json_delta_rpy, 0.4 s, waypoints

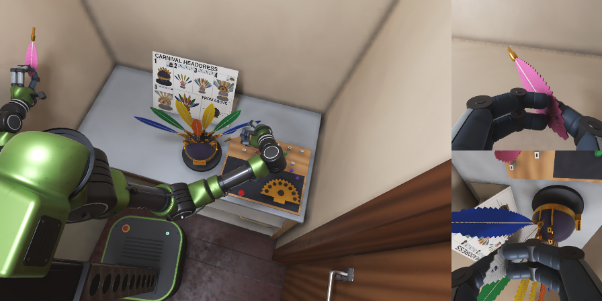R 469 -538 1069, 41 54 -74, -91 21 -35, 0, tips 0 -23 146, 12 -14 123, -12 -15 123. L 559 262 1273, 93 5 38, 38 1 -93, 0, tips 0 22 146, 12 13 123, -12 14 121. Base. Camera -46 -524 2022, 42 5 -91, 11 -99 0

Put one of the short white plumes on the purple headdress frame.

{"right": {"position": {"x": 1.0, "y": 27.4, "z": 0.7}, "rotation": {"roll": 4.6, "pitch": -0.2, "yaw": 1.8}, "thumb": {"thumb_x": 0.0, "thumb_y": 13.9, "thumb_z": -4.4}, "index": {"index_x": 0.0, "index_y": -3.8, "index_z": -1.3}, "middle": {"middle_x": 0.0, "middle_y": -3.7, "middle_z": -1.4}}, "left": {"position": {"x": -0.6, "y": -0.1, "z": 0.3}, "rotation": {"roll": 0.0, "pitch": -0.1, "yaw": 0.0}, "thumb": {"thumb_x": 0.0, "thumb_y": -13.3, "thumb_z": -4.5}, "index": {"index_x": 0.0, "index_y": 2.4, "index_z": -1.0}, "middle": {"middle_x": 0.0, "middle_y": 3.2, "middle_z": -1.2}}, "base": {"forward": -0.1, "left": 0.0, "turn_left": 0.0}}
